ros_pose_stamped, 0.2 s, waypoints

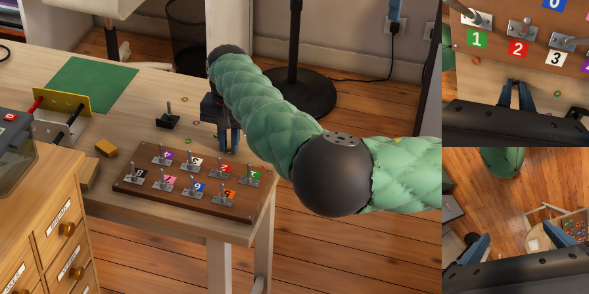R 543 31 322, 0 0 -100, 0 100 0, 110. L 810 264 16, 0 0 -100, 99 14 0, 15. Camera 250 1322 1056, 36 -66 -66, -88 -47 -2
right_pose: {position: {x: 0.5426, y: 0.0314, z: 0.3224}, orientation: {x: 0.000, y: -1.000, z: 0.001, w: 0.001}}
right_gripper: {position: 0.1100}
left_pose: {position: {x: 0.8104, y: 0.2640, z: 0.0160}, orientation: {x: -0.654, y: -0.756, z: 0.000, w: 0.002}}
left_gripper: {position: 0.0150}

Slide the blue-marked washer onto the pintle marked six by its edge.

right_pose: {position: {x: 0.5424, y: 0.0315, z: 0.3232}, orientation: {x: 0.000, y: -1.000, z: 0.001, w: 0.001}}
left_pose: {position: {x: 0.8097, y: 0.2878, z: 0.0821}, orientation: {x: -0.654, y: -0.756, z: -0.001, w: 0.002}}
left_gripper: {position: 0.0091}
